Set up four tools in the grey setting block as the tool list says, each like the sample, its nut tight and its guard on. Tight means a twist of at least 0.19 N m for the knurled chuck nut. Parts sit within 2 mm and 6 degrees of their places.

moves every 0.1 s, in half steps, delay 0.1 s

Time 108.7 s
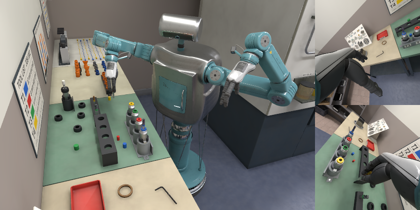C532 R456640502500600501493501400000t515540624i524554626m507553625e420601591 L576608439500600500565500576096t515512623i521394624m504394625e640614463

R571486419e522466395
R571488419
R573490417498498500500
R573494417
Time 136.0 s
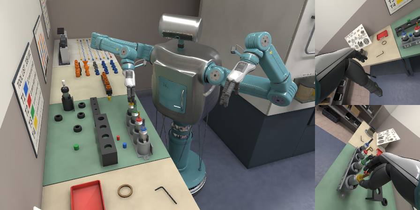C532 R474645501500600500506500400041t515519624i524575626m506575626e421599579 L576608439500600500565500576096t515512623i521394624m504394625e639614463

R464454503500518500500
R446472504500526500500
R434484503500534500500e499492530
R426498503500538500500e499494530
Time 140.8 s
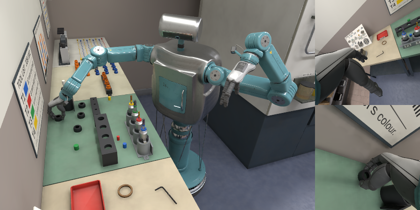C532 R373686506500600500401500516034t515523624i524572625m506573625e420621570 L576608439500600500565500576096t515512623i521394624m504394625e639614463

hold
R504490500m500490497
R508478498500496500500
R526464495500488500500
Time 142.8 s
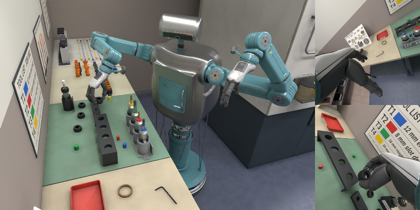C532 R439646493500600500433500426034t515523624i524571625m506572625e422598576 L576608439500600500565500576096t515512623i521394624m504394625e640614463

R587462482500462500500
R587466482500462498500
R587464482500462498500
R587466482500462500500
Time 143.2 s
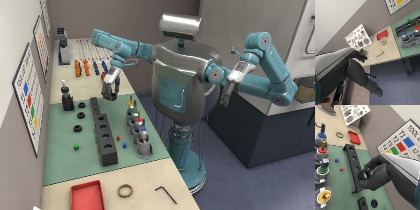C532 R458638489500600500456500410034t515523624i524571625m506572625e425594570 L576608439500600500565500576096t515512623i521394624m504394625e639614463

R585470481500464500500e521478467
R579476483500466498500
R569484487500470498500
R550500490500478500500
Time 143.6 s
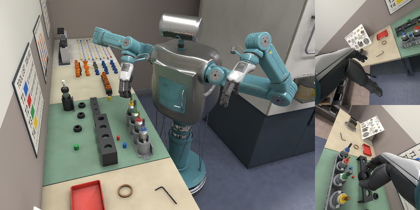C532 R476632485500600500483500402034t515523624i524571625m506572625e430591562 L576608439500600500565500576096t515512623i521394624m504394625e639614463

R532514493500486500500
R514516497
R504510498
R500506500
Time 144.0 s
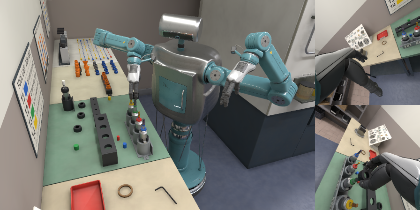C532 R481634484500600500489500401034t515523624i524571625m506572625e431592560 L576608439500600500565500576096t515512623i521394624m504394625e640614463

hold
hold
hold
Rt502518495i498488497
hold
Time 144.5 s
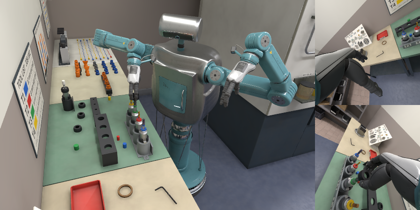C532 R481635484500600500489500401034t515523624i524571625m506572625e431592560 L576608439500600500565500576096t515512623i521394624m504394625e640614463

hold
R500508500
R500516498
R500520498
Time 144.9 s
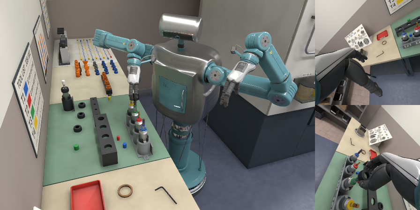C532 R481637484500600500489500401034t515522624i524571625m506572625e430593559 L576608439500600500565500576096t515512623i521394624m504394625e640614463

R500518500
R500522500
R500528500
R500540500
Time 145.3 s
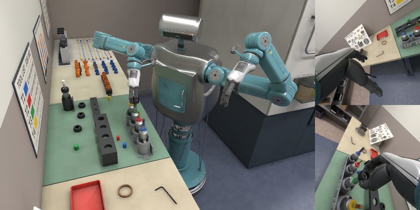C532 R481642484500600500489500401034t515522624i524571625m506572625e430595559 L576608439500600500565500576096t515512623i521394624m504394625e640614463

R500548500
R500552500e494522496
R500550500e496518496
R500538500
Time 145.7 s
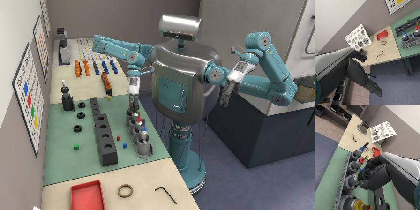C532 R481652484500600500489500401034t515522624i524571625m506572625e429600557 L576608439500600500565500576096t515512623i521394624m504394625e639614463

R500522500
R500512500
R500508500
R500506502
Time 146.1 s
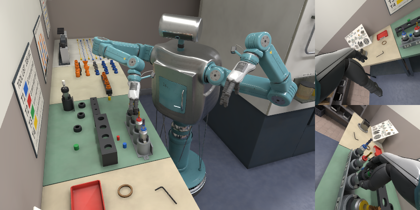C532 R481656483500600500489500401034t515522624i524571625m506572625e428602557 L576608439500600500565500576096t515512623i521394624m504394625e640614463

R500502502
hold
hold
R500502502500518500500
R500502500500538500500
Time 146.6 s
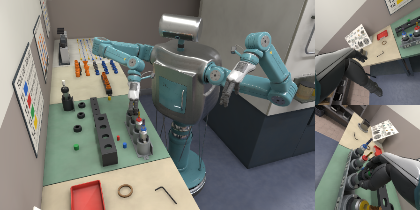C532 R481656484500600500480500402034t515523624i524571625m506572625e429602556 L576608439500600500565500576096t515512623i521394624m504394625e640614463

R500502500500562500500
R500502500502580500500e546476444
R500502500502590500500
R500502500500596500500
